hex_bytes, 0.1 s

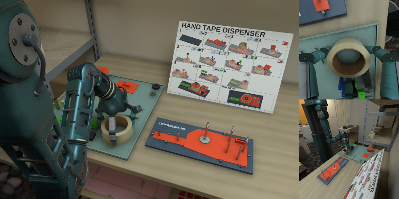R -118 573 555, 0 100 0, -87 0 -49, 97, tips 0 -58 152, 49 28 152, -49 28 152. Base. Camera 614, -1 63 78, 100 1 0

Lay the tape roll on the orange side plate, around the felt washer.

7FF7FB7A0800800800714800800800800800800800800800800800800
